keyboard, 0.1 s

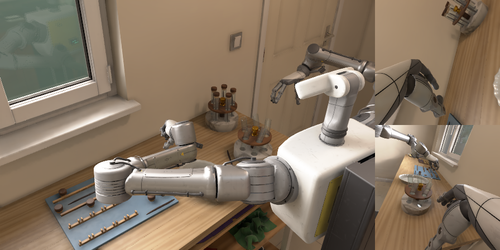R 459 774 1408, -12 93 -35, -97 -18 -16, 104, tips 9 -10 133, 25 112 135, 6 113 135, -11 113 131. L -97 818 1152, -47 84 25, -3 27 -96, 7, tips 17 -34 122, 19 -67 123, 7 -47 80, -11 -43 71. Base. Camera 1799, 0 54 84, 100 1 0

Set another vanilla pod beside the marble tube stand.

L> a27 f7 s7 k1 q3 l4
